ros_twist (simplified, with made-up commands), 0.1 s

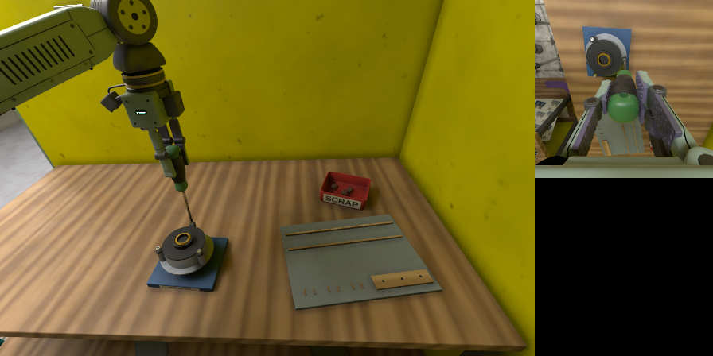R 696 168 251, 0 0 -100, 97 26 0, 31. Base. Camera 359 -165 511, 75 30 -58, 33 -94 -6

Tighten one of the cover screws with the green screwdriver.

twist: {linear: {x: 0.000, y: 0.000, z: -0.026}, angular: {x: 0.00, y: 0.00, z: 0.00}}
gripper: {position: 0.022}
cmd_vel: {linear: {x: 0.000, y: 0.000}, angular: {z: 0.00}}
